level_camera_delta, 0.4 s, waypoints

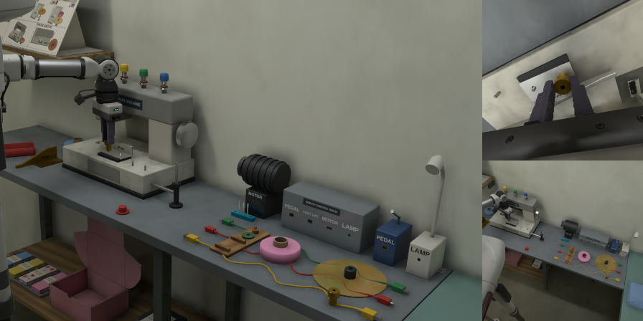R -385 580 1823, 1 100 0, -63 0 78, 23. Base. Camera 708, 2 33 94, 100 -5 0

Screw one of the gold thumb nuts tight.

R501499499500413500515 B500500500
